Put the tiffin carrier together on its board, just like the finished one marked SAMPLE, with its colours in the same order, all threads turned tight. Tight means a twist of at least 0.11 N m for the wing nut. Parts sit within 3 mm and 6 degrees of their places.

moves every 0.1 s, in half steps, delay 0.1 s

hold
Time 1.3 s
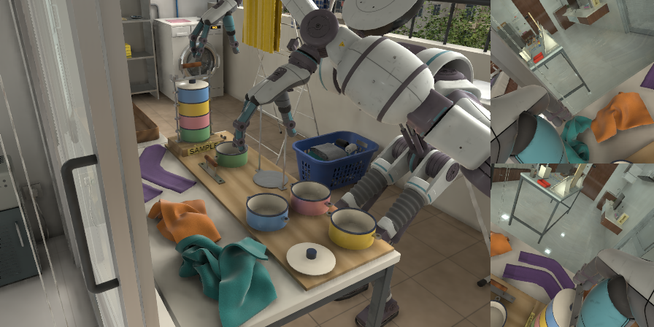C527 R475570590499600500412499452119t521486652i530630654m506630655e538523712 L511595461501600500587499549119t522514652i530370654m506370654e621589417

hold
Li501500500m501500500
Li503500500m502500500
Li503500500m503500500
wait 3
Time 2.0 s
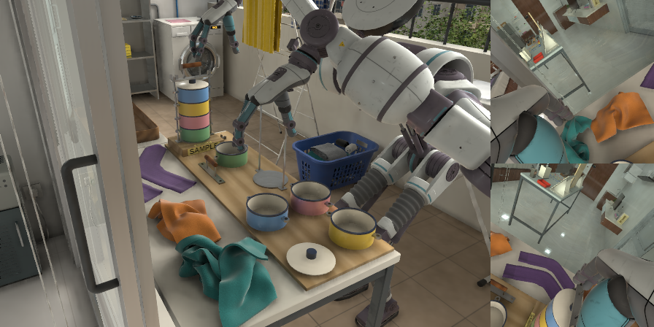C527 R475570590499600500412499452119t521486652i530630654m506630655e538523712 L511595461501600500587499549119t522514652i533371654m509370654e621589417

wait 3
Ri501500500m501500500
Ri503500500m502500500
Rm503500500
Ri502501500
hold
Ri501500500
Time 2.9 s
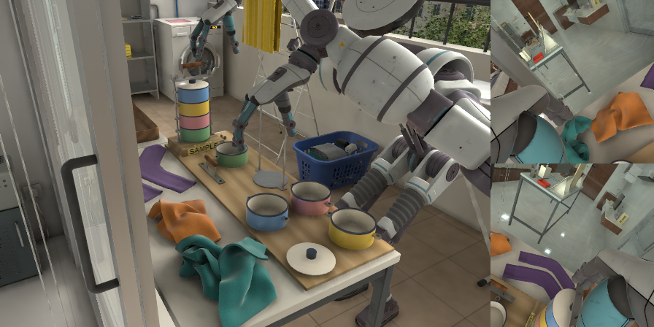C527 R475570590499600500412499452119t521486652i533630653m509630655e538523712 L511595461501600500587499549119t522514652i533371654m509370654e621589417

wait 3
L500502500
R500502500e500494500 Le504496500
Re498490500
hold
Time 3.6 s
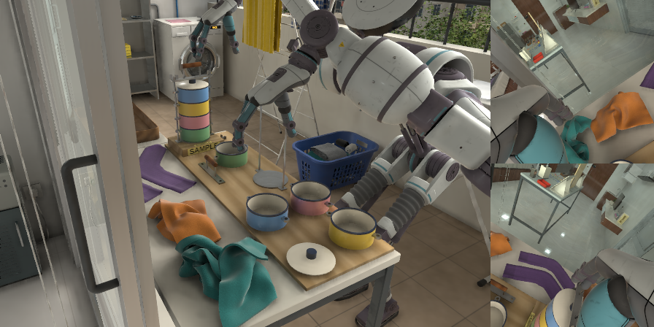C527 R475570590499600500412499452119t521486652i534630654m509630655e537522712 L511595461501600500587499549119t522514652i533371654m509370654e622588417

Re498488500 Le506492502
Re498482502 Le508488501
Re498478502 Le510484501
Re496480500 Le510486501
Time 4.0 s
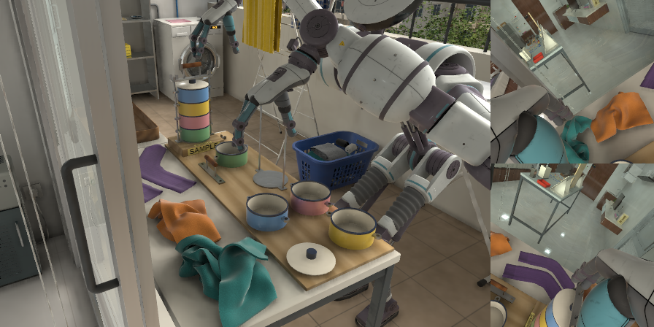C527 R475570590499600500412499452119t521486652i534630654m509630655e537518712 L511595461501600500587499549119t522514652i533371654m509370654e624586418

R500502500e498478502 Le510484501
Re498474502 Le512480501
Re496472500 Le512478501
Re496470500 L500502500e512478503
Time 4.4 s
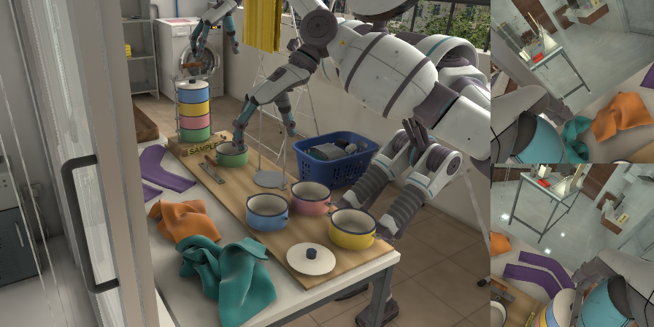C527 R475570590499600500412499452119t521486652i534630654m509630655e537515712 L511595461501600500587499549119t522514652i533371654m509370654e625583418

Re494470500 Le514478503
Re494468500 L498502500e514476503
R500502500e494466500 Le514474503
Re494464498 Le514472503
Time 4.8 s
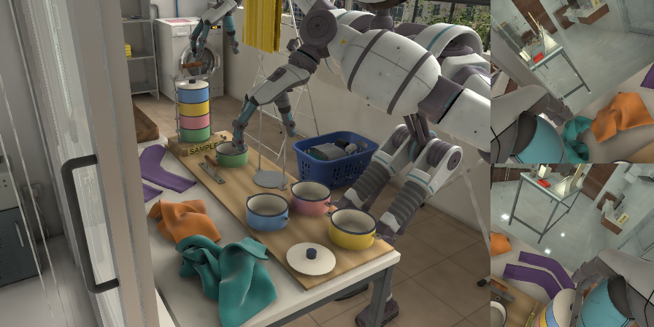C527 R475570590499600500412499452119t521486652i534630654m509630655e536508713 L511596461501600500587499549119t522514652i533371654m509370654e628578418

Re494464498 Le514472503
Re494464498 Le514474503
Re494464497 Le514472503
Re494464497 Le512472503
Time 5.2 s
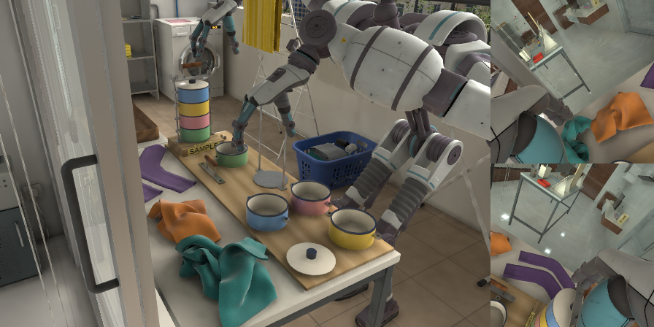C527 R475570590499600500412499452119t521486652i534630654m509630655e534500712 L511596461501600500587499549119t522514652i533371654m509370654e630573419

Re492464497 Le512474503
Re492462497 L500502500e512472505
R500502502e492460495 Le512468505
Re491458493 Le512468505
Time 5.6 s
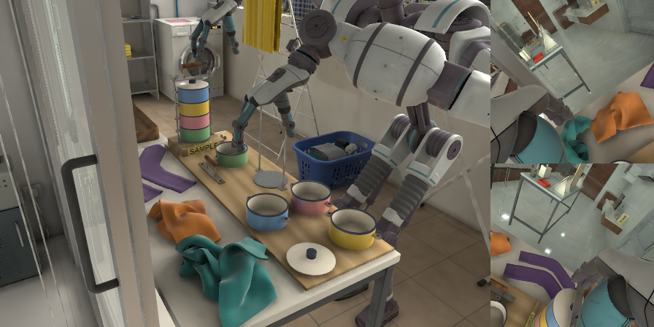C527 R475571590499600500412499452119t521486652i534630654m509630655e533493711 L511596461501600500587499549119t522514652i533371654m509370654e633567420

Re489458493 Le513468507
Re489456491 Le513464507
R502500500e489456489 Le513464507
Re489458489 Le511466509
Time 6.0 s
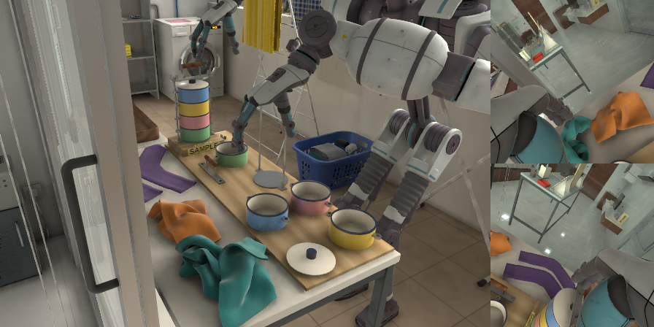C527 R475571590499600500412499452119t521486652i534630654m509630655e531483709 L511596461501600500587499549119t522514652i533371654m509370654e635560421

Re487458489 L500500500e511464509
Re487456487 Le511460511
Re489456485 Le511458513
R500500500e489458485 Le511460513
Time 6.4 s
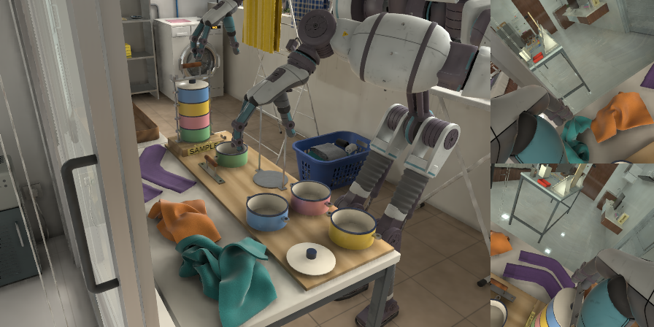C527 R475571590499600500412499452119t521486652i534630654m509630655e528474707 L511596461501600500587499549119t522514652i533371654m509370654e637552423

Re491460485 L500500500e511460515
R500498500e493466487 Le509466513
Re495472488 L500498502e507472513
R502500502e497480492 Le507478511
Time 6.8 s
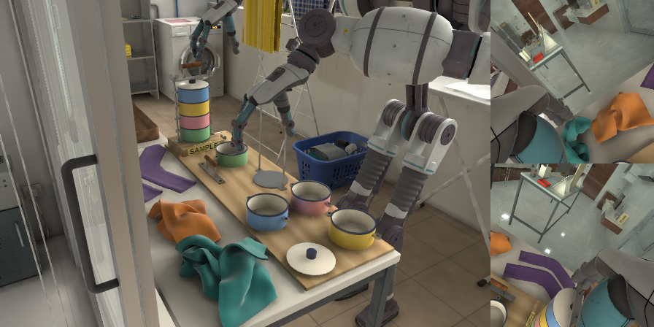C527 R475571590500600500412500452119t521486652i534630654m509630655e527465703 L511596461501600500587499549119t522514652i533371654m509370654e639543426

R500494500e502480494 L498494500e507476509
Re499484492 Li501500500e505480510
L500496500
R500494500e504490498 Le504488506
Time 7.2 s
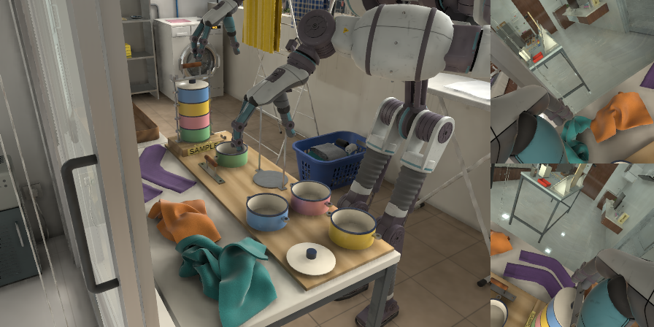C527 R475571590500600500412500452119t521486652i534630654m509630655e526461701 L511596461501600500587499549119t522514652i534371654m509370654e640539428

Re502492498 L500498500
hold
hold
hold
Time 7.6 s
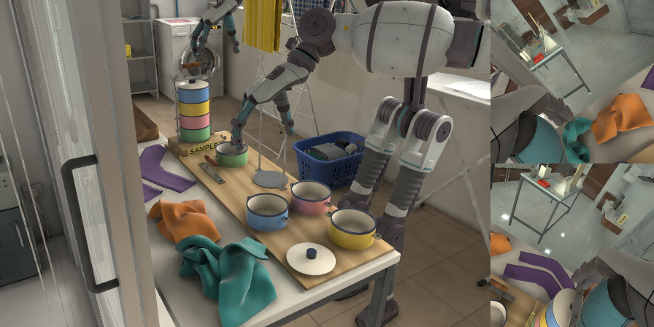C527 R475570590500600500412499452119t521486652i534630654m509630655e526459700 L511596461501600500587499549119t522514652i534371654m509370654e641537430

hold
hold
hold
hold
R498498498 L498496498
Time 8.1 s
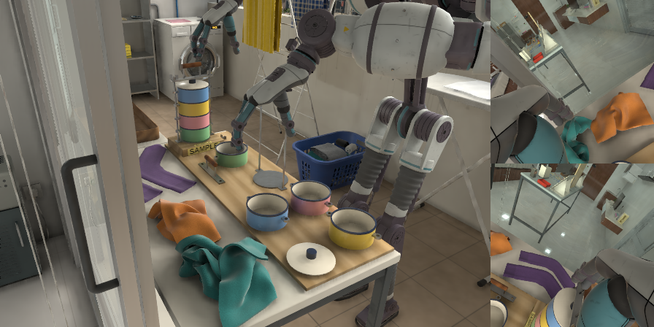C527 R475570590499600500412499452119t521486652i534630654m509630655e526460700 L511596461501600500587499549119t522514652i534371654m509370654e641537430

R496498498 L496498498 B498500500
R494498497 L492498497 B496500500
R492498497 L492498497 B495500501
R492496495 L490494495 B494499501
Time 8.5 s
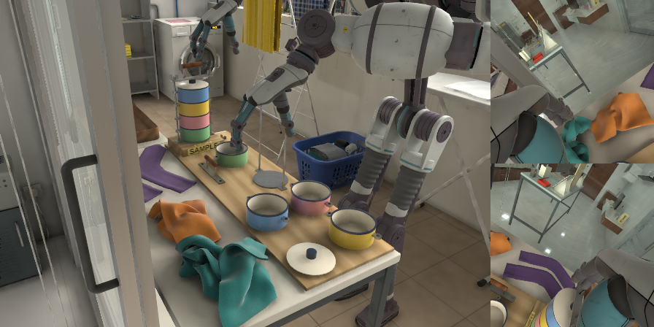C527 R475571590500600500412500452119t521486652i534630654m509630655e526460700 L511596461501600500587499549119t522514652i534371654m509370654e641537430

R487498493 L487498491 B492499501
R483500493 L483498491 B490499501
R481500492 L481498492 B489499501
R481496490 L479496490 B489499501
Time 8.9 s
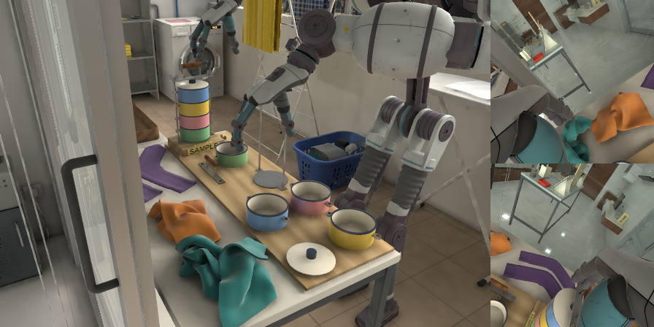C527 R475571590500600500413500451119t521486652i534630654m509630655e527459699 L511596461501600500587499549119t522514652i534371654m509370654e642538432

R479496490 L477498490 B488499501
R479500490500502500500 L475500488 B486499501
R477500488 L473500486 B485499501
R475498488 L471498486500502502500 B485499502
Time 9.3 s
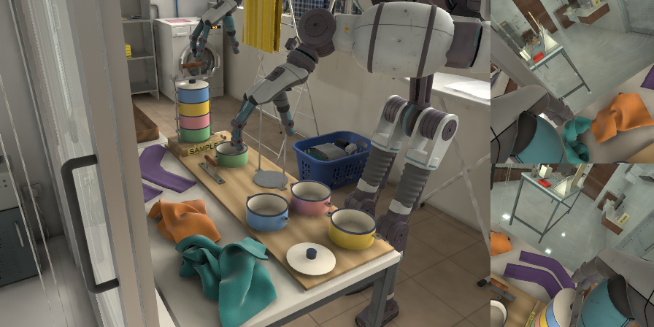C527 R475570590500600500413500452119t521486652i534630654m509630655e530458698 L511595461501600500587499549119t522514652i534371654m509370654e643538436

R475498486 L471496486 B484499502
R473500486 L471500484e478494506 B483499502
R471500486 L469500487500500500500 B483499501
R471498486 L469498487 B483499501
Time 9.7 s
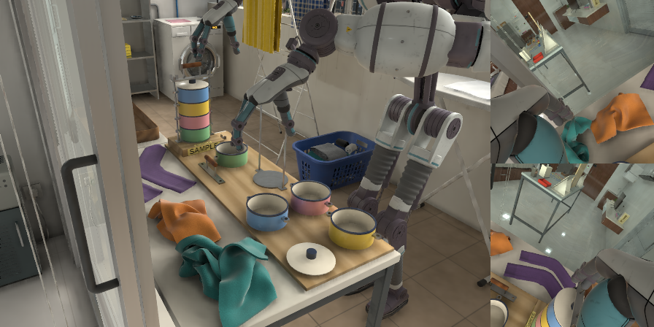C527 R475570590500600500413500451119t521486652i534630654m509630655e533457696 L511596461501600500587499549119t522514652i534371654m509370654e645538442

R471502486500502500500 L467498485 B483499501
R471500484 L466498483 B483499502
R471496484 L467496485 B483498502
R471498484 L471500484 B483498502
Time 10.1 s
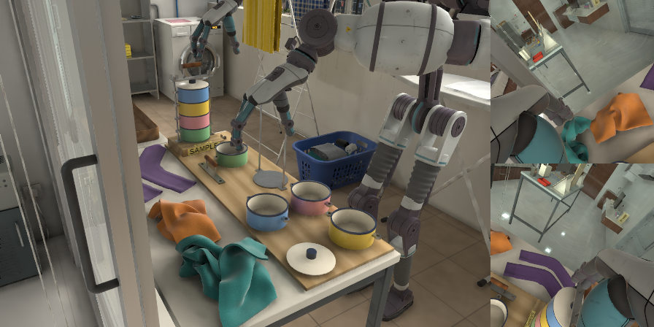C527 R475570590500600500412500452119t521486652i534630654m509630655e536457694 L511595461501600500587499549119t522514652i534371654m509370654e646538447

R471500486 L469500487500502500500 B483499502
R473500488 L469498487 B483499502
R475500488 L471498486 B484499501
R475500486498502502500 L473500486e481494508 B485499501
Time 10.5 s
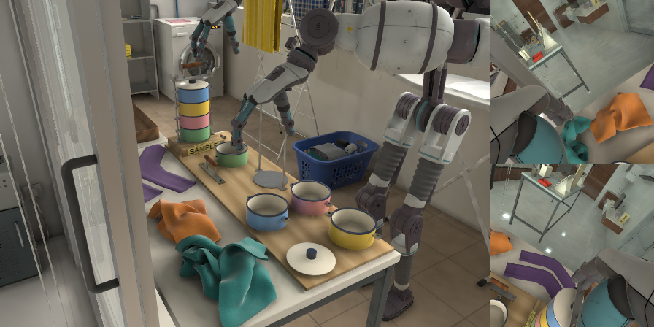C527 R475570590500600500413500451119t521486652i534630654m509630655e540457693 L511595461501600501587498549119t522514652i534371654m509370654e647538454

R475498488 L475500486498500502500 B486499501
R477500488 L475500488 B487499502
R479500490500500500500 L477502490 B488499501
R481500490 L479500490 B489499501
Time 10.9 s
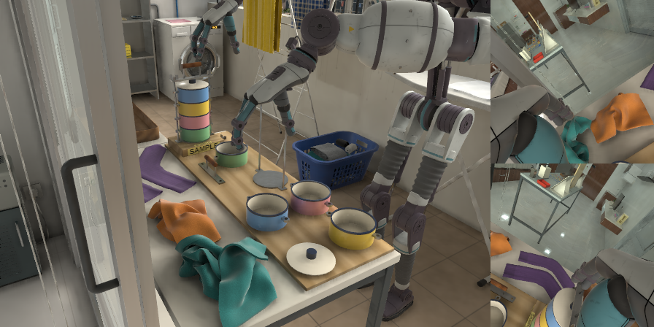C527 R475570590499600500412499452119t521486652i534630654m509630655e542457692 L511595461501600500587499549119t522514652i534371654m509370654e648538458

R483498491 L481500492 B490499501
R487502493 L483500493 B491499501
R488500495 L487500493500502500500 B493500501
R490500495 L490500495 B494500500
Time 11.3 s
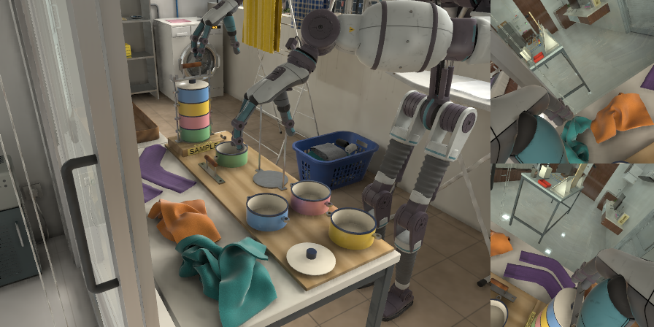C527 R475570590499600500413499451119t521486652i534630654m509630655e544458692 L511595461501600500587499550119t522514652i534371654m509370654e649538462

R492500495 L492500495 B496500500
L494500497 B497500500
hold
R498500500
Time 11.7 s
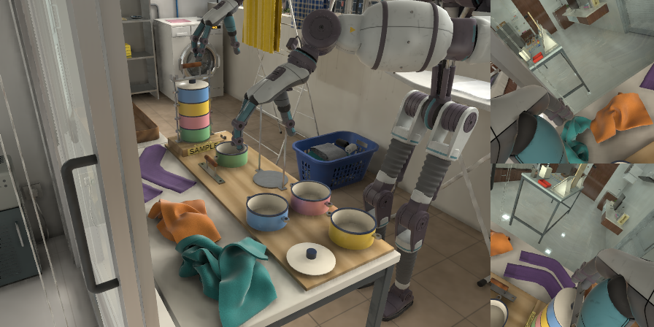C527 R475570590499600500413499451119t521486652i534630654m509630655e545458691 L511595461501600500587499549119t522514652i534371654m509370654e649538463

L500500500
hold
hold
hold
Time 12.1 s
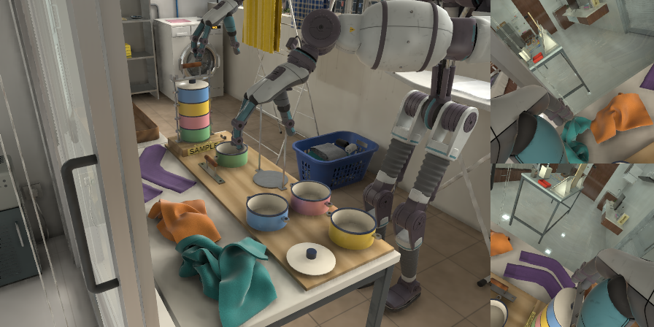C527 R475570590499600500413499451119t521486652i534630654m509630655e545458691 L511595461501600500587499549119t522514652i534371654m509370654e649538463

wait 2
R498500504
R497498510
R495494516500502500500
R496492522498504500500
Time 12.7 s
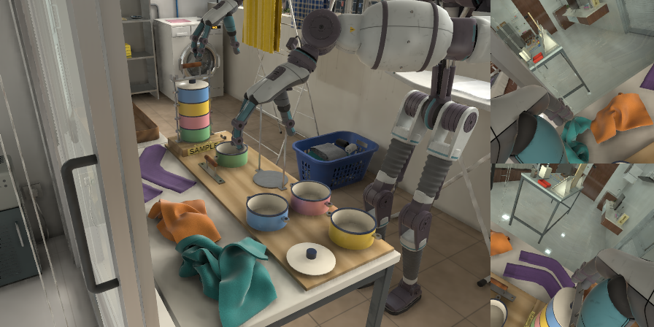C527 R475570592499600499413499451119t521486652i534630654m509630655e546458693 L511595461501600500587499549119t522514652i534371654m509370654e649538463

R494492529
R493492535498504502500
R491490539498504502500e514494529
R493488543498504502500
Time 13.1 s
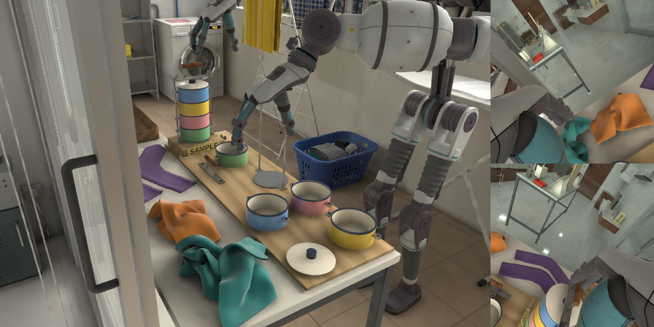C527 R474568597499600498411498454119t521486652i534630654m509630655e547459697 L511595461501600500587499549119t522514652i534371654m509370654e649538463

R494488549498506500500
R492488553496506500500
R495490559496506500500e522502548
R497492560496506500500e522502548
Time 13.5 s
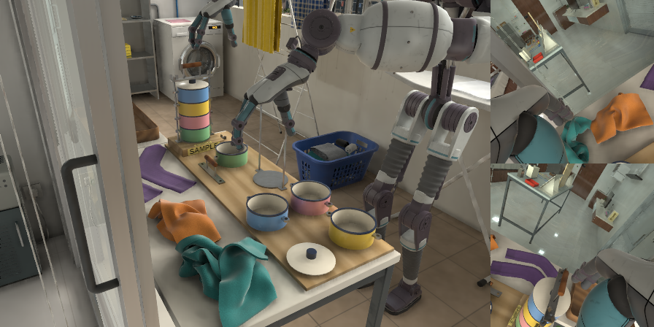C527 R472566606497600496410496457119t521486652i534630654m509630655e551459706 L511595461501600500587499549119t522514652i534371654m509370654e649538463

R499490562496508500500e525506554
R501494562496508500500e527512558 Le500498502
R503498562494506500500e529516558
R507504564492506499500e531520562
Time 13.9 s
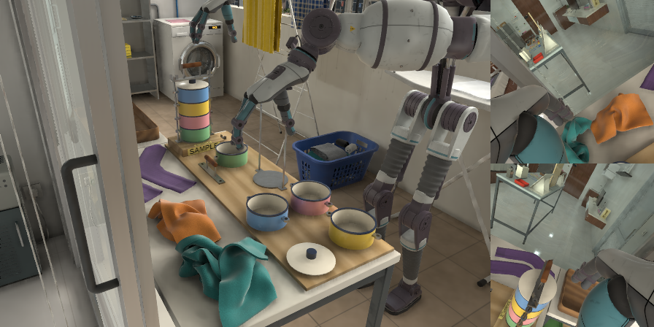C527 R471564619497600493408494462119t521486652i534630654m509630655e556460718 L511595461501600500587499549119t522514652i534371654m509370654e649537464

R511504559492506497500e534526567
R513496555490506499500e538526567
R521512554490506497500e533536563
R524524548490506497500
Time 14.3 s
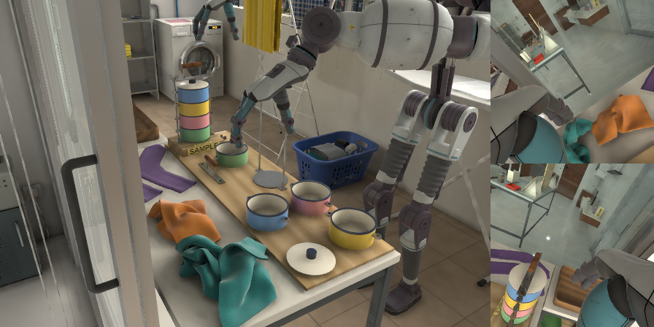C527 R473564631497599486406492466119t521486652i534630654m509630655e563465732 L511593461500600500587500549119t522514652i534371654m509370654e649537463

R523516538488504497500
R527518530488502495500
R538536525487500493500
R560562519491494491500e526570550
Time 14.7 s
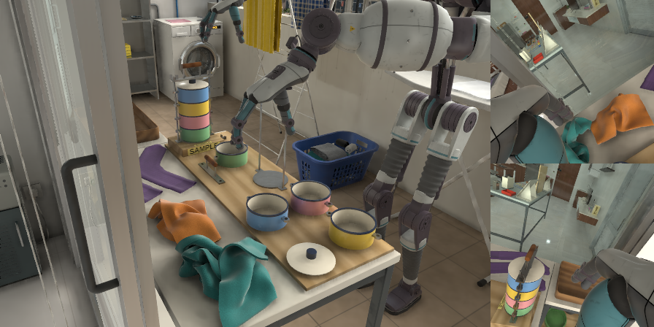C527 R479569640500597477405492470119t521486652i534630654m509630655e571479748 L511595461501600500587499549119t522514652i534371654m509370654e649538463

R590598515497484486500e526580550
R615622507501474482500e522588542
R612612497501476484500e519588535
R574574496501486488500e516572527
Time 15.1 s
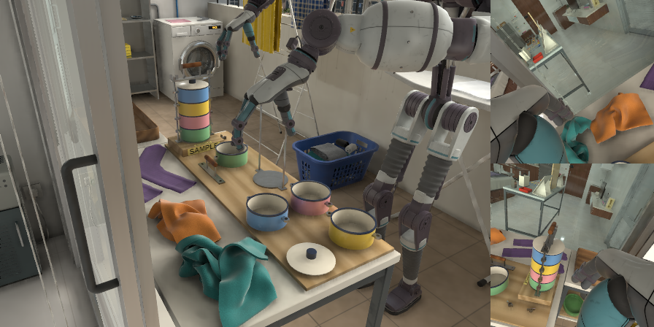C527 R496587643510596475408499460119t521486652i534630654m509630655e575493755 L511595461501600500587499549119t522514652i534371654m509370654e649538463

R532538501e513556517
R506520505502504496500e511548511
R500518502502506496500e503548510
R500516498502504498500e501550508
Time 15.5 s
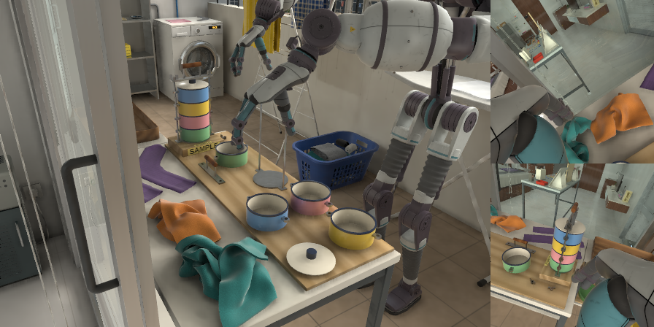C527 R506598643517596476410504456119t521486652i534630654m509630655e578505760 L511595461501600500587499549119t522514652i534371654m509370654e649538463

R502518494502504498500
R501516488502504498500
R501516482
R502516478504500500500e491552493
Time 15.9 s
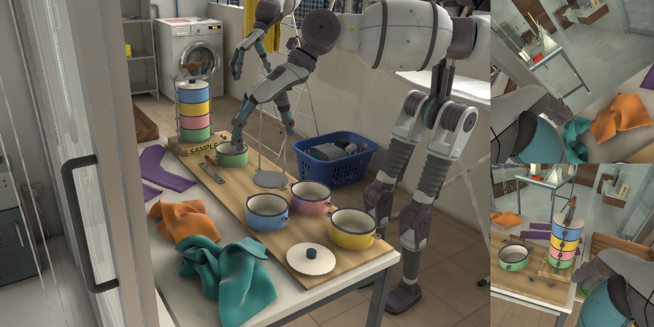C527 R507601642518595476409507459119t521486652i534630654m509630655e578515761 L511595461501600500587499549119t522514652i534371654m509370654e649537464

R502512474e487548489
R502512470502500500500e483540483
R499506466502500500500e481532484
R499508462e476540476
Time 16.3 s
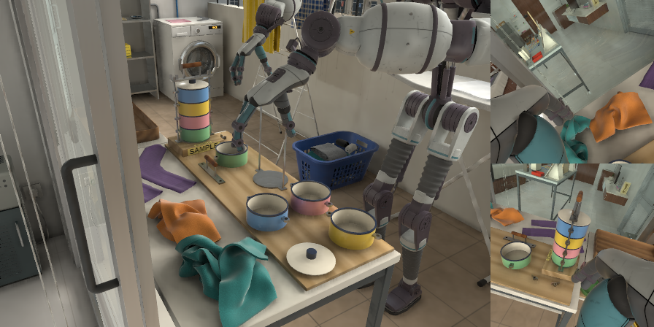C527 R507604636518596478409507459119t521486652i534630654m509630655e575525758 L511595461501600500587499549119t522514652i534371654m509370654e649537463

R504520455506498500500e470550472
R502510456e469538470
R499500458504496502500e474528474
R501500458504496504500e474526474
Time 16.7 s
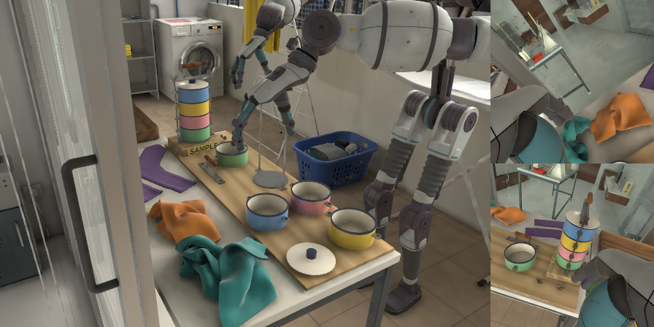C527 R507606628518596481409509458119t521486652i534630654m509630655e569534753 L511595461501600500587499549119t522514652i534371654m509370654e649538463

R501498460504496504500e471522470
R503498460504496504500e471518470
R499494458504496504500e471516470
R499492458504496504500e471514470
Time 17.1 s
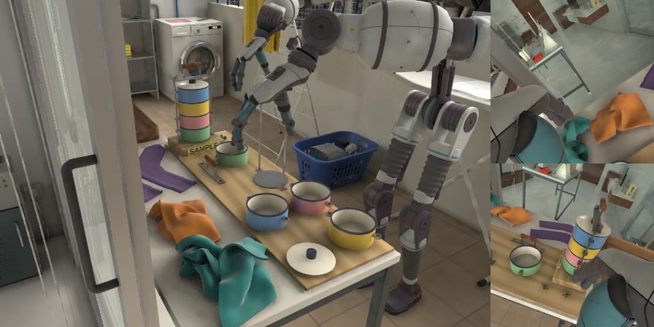C527 R507606621517597484411508456119t521486652i534630654m509630655e565537748 L511595461501600500587499549119t522514652i534371654m509370654e649538463

R499492460506496505500e469510468
R499490462506496505500e471508470
R499486462504496506500e471502470
R499488466504498506500e473500470
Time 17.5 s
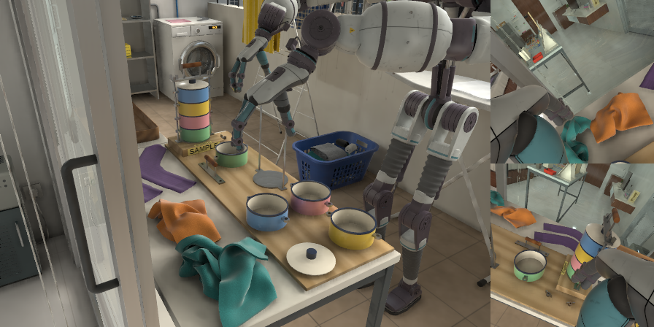C527 R507603611513598489412507454119t521486652i534630654m509630655e557540740 L511595461501600500587499549119t522514652i534371654m509370654e649538463

R499490468506498505500e473498470
R498486470506496505500e476496472
R498486470504496506500e478496472
R498488474504498506500e478496474
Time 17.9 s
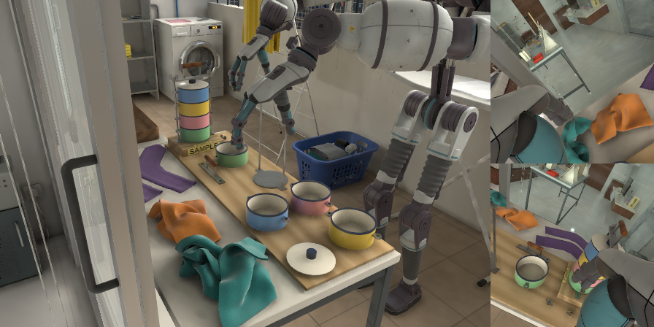C527 R506601605510599492412505452119t521486652i534630654m509630655e553539735 L511595461501600500587499549119t522514652i534371654m509370654e649537463

R498486474505498508500e480494476
R498488478504498506500e482494477
R498486478504498506500e482492479
R499488482504498506500e484492479
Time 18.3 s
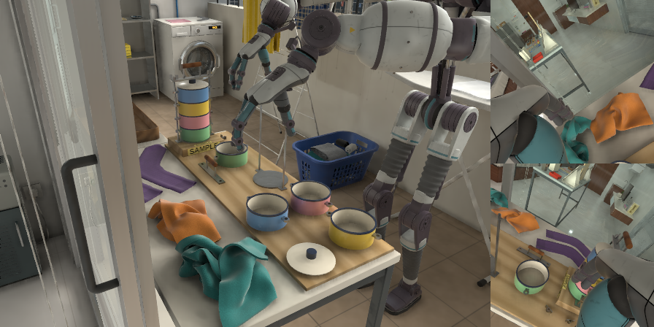C527 R506598600506600496413503451119t521486652i534630654m509630655e549538730 L511595461501600500587499549119t522514652i534371654m509370654e649538463

R499490484504498504500e487494483
R497488486502498504500e489492485
R499492488502498504500e489494487
R499494490502498504500e491494489
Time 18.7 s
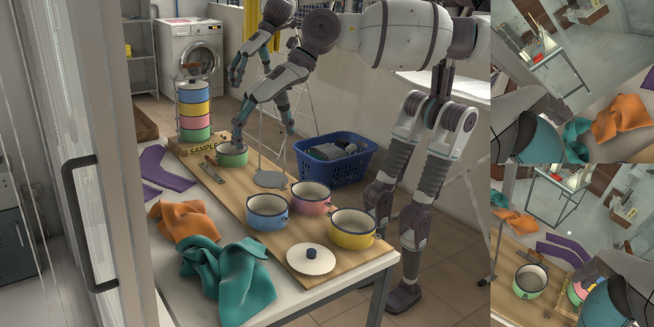C527 R505596597502600498413501450119t521486652i534630654m509630655e546537726 L511595461501600500587499549119t522514652i534371654m509370654e649538463

R497492490
R498494494502500502500
R500498498
R500498498
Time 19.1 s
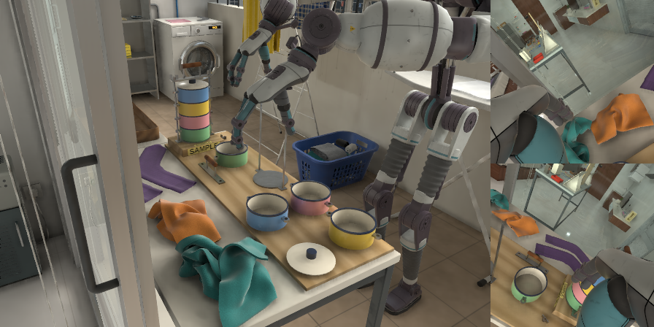C527 R505595595500600500414500449119t521486652i534630654m509630655e545536724 L511595461501600500587499549119t522514652i534371654m509370654e649538463

R500498498
L500500500
hold
hold
R495510488500490502500 L516498501500504500500t500499500m500501500
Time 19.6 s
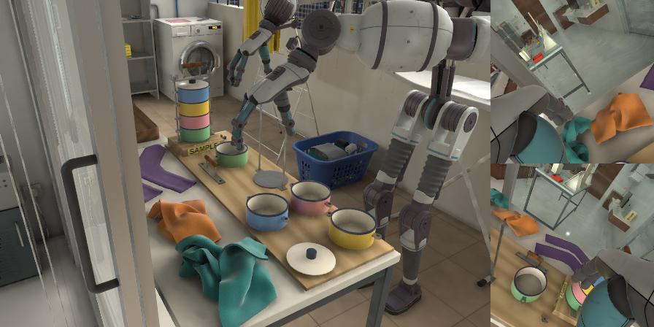C527 R505594595500600500414500449119t521486652i534630654m509630655e544536724 L511595461501600500587499549119t522514652i534371654m509370654e649538463

R490520477500480504500 L536496503500508500500
R487530467500472504500 L562496503500514500500
R485534461502466504500 L583494503500520500500
R483536459502464504500e486508473 L597492504502524500500
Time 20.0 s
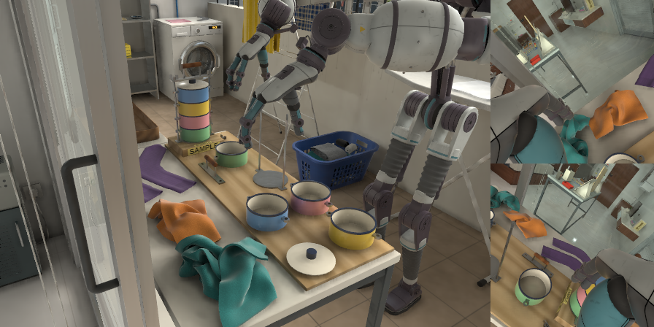C527 R503598591498600501421499439119t521486652i534630654m509630655e543538721 L518595462501600499590499544119t522513652i534371654m509371654e656538460

R482534457500464504500e486506471 L599490506502526500500
R481534459500464504500e486508471 L601490508502526500500
R481536459500464504500e485512467 L601492508502524500500e601482478
R481538459500464504500e485512465 L601496508502524498500
